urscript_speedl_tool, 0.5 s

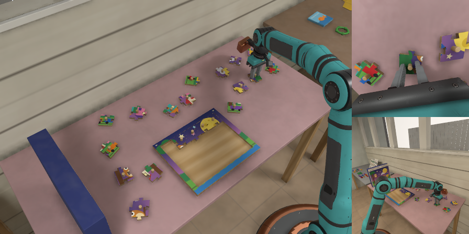R 400 1077 1218, 0 100 0, -84 0 -54, 26. Camera 1099, 0 76 66, 100 0 0

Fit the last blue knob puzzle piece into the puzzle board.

speedl(in_tool([0.000, 0.000, -0.001, 0.00, 0.00, 0.00]), a=5)
rq_move(255)
